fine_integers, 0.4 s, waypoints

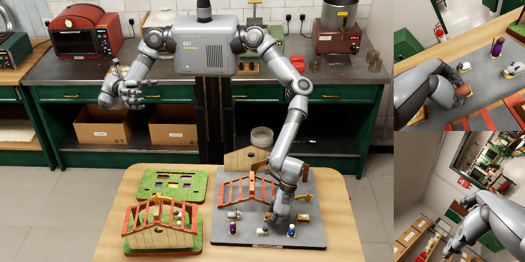R 615 -105 603, 12 98 17, 98 -15 13, 96, tips 17 -13 122, 29 106 123, 6 107 125, -18 107 121. L 631 318 54, -25 -31 -92, -96 -6 28, 18, tips 17 -29 123, 25 -63 124, 6 -64 125, -13 -40 62. Base. Camera 1660 284 1251, -78 -18 -60, -17 98 -7
61494,-10513,60253,-11171,-11198,-14842,9600,1683,-1270,12193,2906,10597,12349,560,10701,12461,-1797,10680,12108,63127,31763,5448,20304,-18347,358,1804,1682,-2911,12302,2500,-6332,12431,560,-6398,12479,-1322,-4045,6228,0,0,0

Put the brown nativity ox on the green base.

61410,-10544,60271,-11168,-11200,-14847,9600,1682,-1267,12195,2905,10594,12350,560,10697,12462,-1797,10676,12109,63035,31700,7068,20299,-18348,360,313,1782,-4012,11970,2399,-5728,12247,560,-5677,12239,-1322,-4045,5928,-2,0,0
